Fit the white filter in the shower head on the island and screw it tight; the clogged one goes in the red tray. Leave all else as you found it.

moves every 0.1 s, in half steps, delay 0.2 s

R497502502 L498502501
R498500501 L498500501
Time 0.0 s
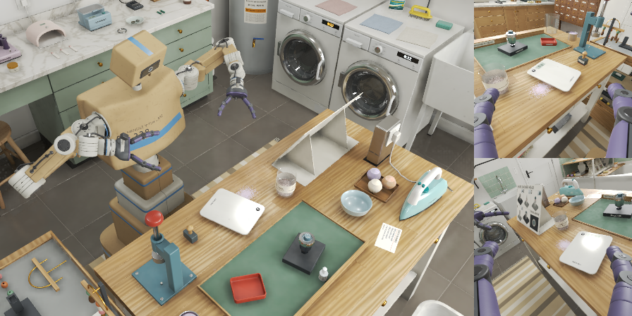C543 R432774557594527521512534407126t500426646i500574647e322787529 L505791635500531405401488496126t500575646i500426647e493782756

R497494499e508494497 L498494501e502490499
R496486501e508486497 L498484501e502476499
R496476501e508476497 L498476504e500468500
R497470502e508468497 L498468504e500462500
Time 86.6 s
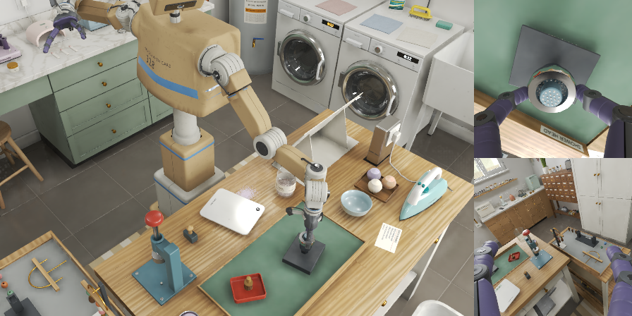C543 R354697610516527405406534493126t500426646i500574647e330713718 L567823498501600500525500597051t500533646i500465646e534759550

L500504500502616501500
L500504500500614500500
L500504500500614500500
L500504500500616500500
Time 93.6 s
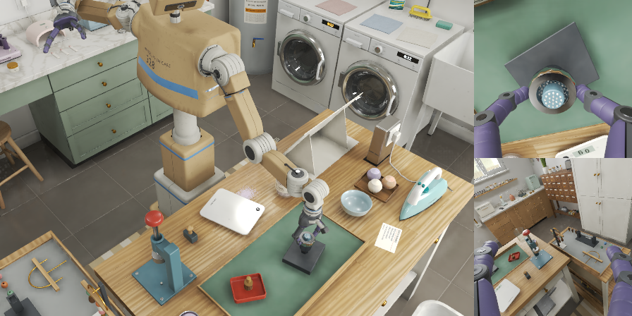C543 R354696610516527405406534493126t500426646i500574647e330713718 L566824498500600500410501457051t500534645i500466646e524766551

L499500502499614502500
L501502503499614502500
L499502502500616500500e517488496
L499502502500616500500t500477494i500535489
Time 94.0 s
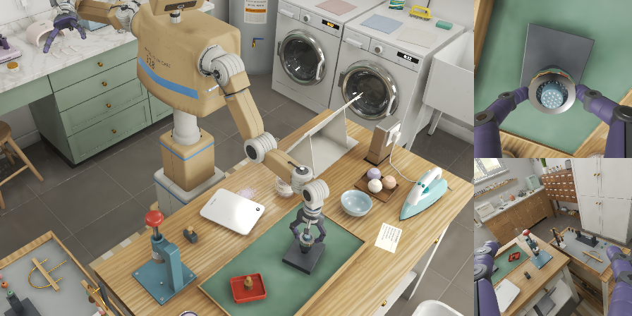C543 R354696610516527405406534493126t500426646i500574647e330713717 L566824498500600500407500537051t500533646i500465646e525766552

L499502502499614502500
L499502502501616503500t500478494i500534489
L499502502502614501500
L499502502500614500500
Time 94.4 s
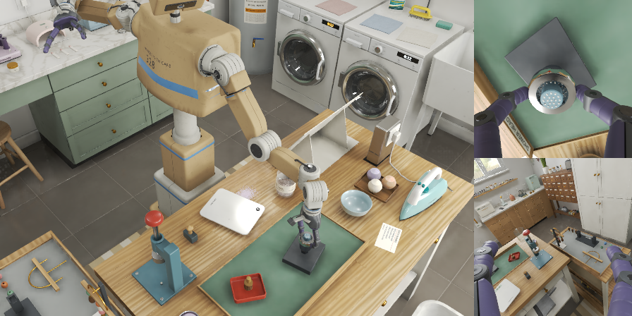C543 R354696610516527405406534493126t500426646i500574647e330713717 L566824498501600500465500594051t500533646i500465646e529763551

L499500502499614502500
L499502502501618503500
L497502501502616501500
L497502503500614500500
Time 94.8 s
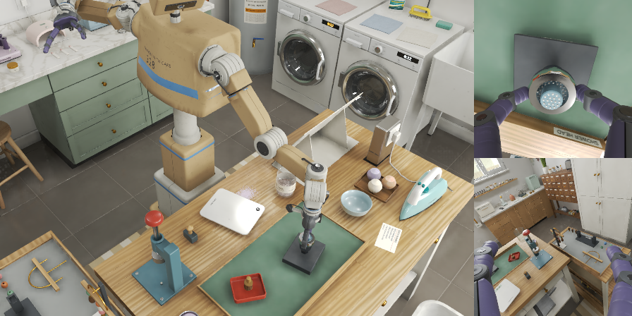C543 R354696610516527405406534493126t500426646i500574647e330713718 L566824498501600500545500589051t500534646i500466646e534759550

L498502504500614500500
L498502504502614501500
L498502504502616501500
L498502504501614503500
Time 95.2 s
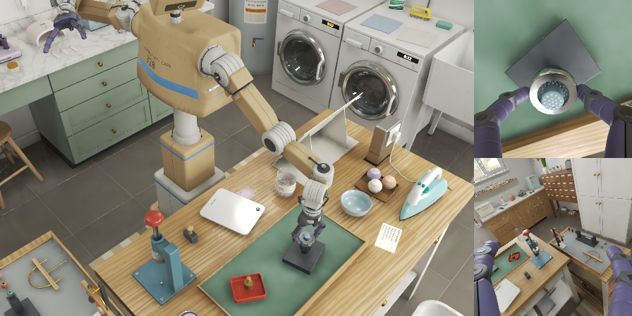C543 R354696610516527405406533493126t500426646i500574647e330713718 L566824498501600500596499528051t500535646i500466646e540752549

L500502504500614500500
L501502503500598500500e509482493
L501502503500576500500
L499502502500544500500
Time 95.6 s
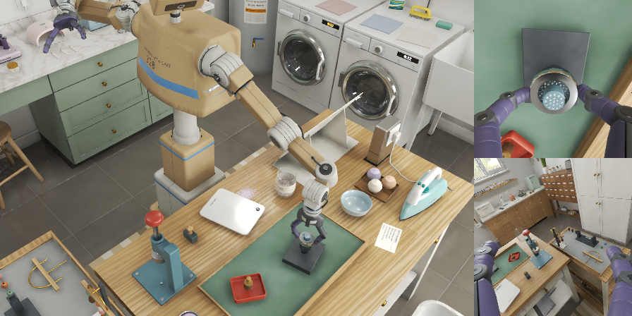C543 R354696610516527405406534493126t500426646i500574647e330713718 L566824498500600500586500448051t500535646i500467646e544746547

hold
hold
hold
Lt500488498i500517497
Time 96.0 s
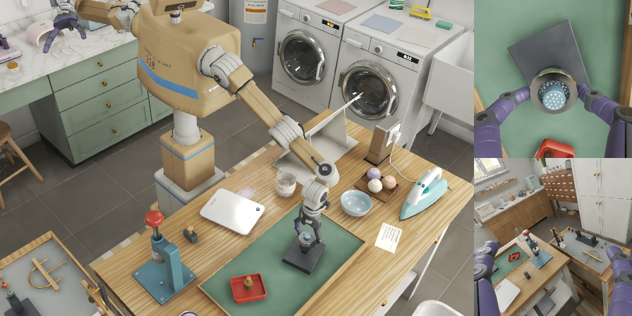C543 R354696610516527405406534493126t500426646i500574647e330713718 L566824498501600500562500421051t500535646i500467646e545745547

L501502503500496500500t500499500i500501500
L501502503500494500500t500502500i500498500
L501502503500490500500t500504500i500496500
L501502503500470500500t500506500i500492500
L502502501500446500500t500506500
L502500501498418499500t500503500e492514503
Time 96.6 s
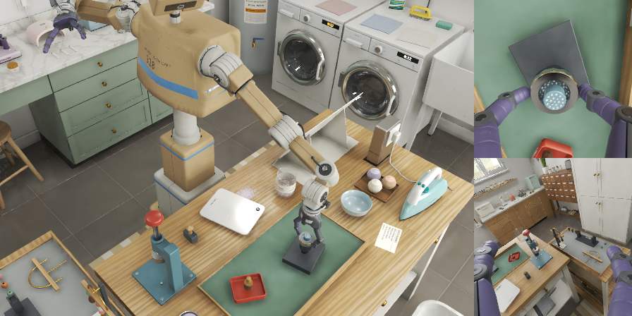C543 R354697610516527405406534493126t500426646i500574647e330713717 L566824498500600500566500425059t500539646i500464646e545745547

L500500500498396499500i500498500
L501502503500386500500t500499500
L500502500500386500500e483522504
L501502503500384500500
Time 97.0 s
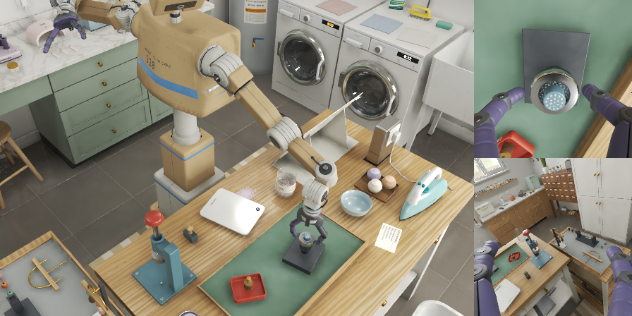C543 R354696610516527405406534493126t500426646i500574647e330713717 L566824498500600500594500467069t500544646i500458647e543748548

L501502503498382499500
L502502501498382499500
L500502500500384500500
L499502502500386500500
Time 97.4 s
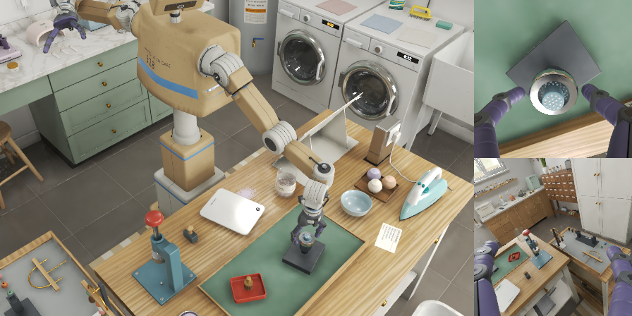C543 R354696610516527405406534493126t500426646i500574647e330713718 L566824498500600500588500547068t500543646i500458647e540753549

L499502502500384500500
L501502503500384500500
L501502503501384498500
L501502503501386498500
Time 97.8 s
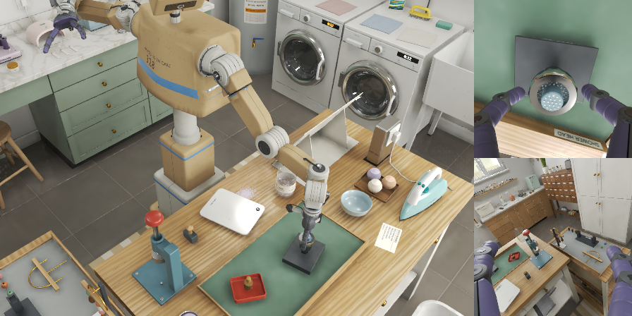C543 R354697610516527405406534493126t500426646i500574647e330713718 L566824498500600500526500597068t500543646i500458647e534759550

L499502502499384497500
L500500500498386499500
L502500501498388499500
L501502503500386500500
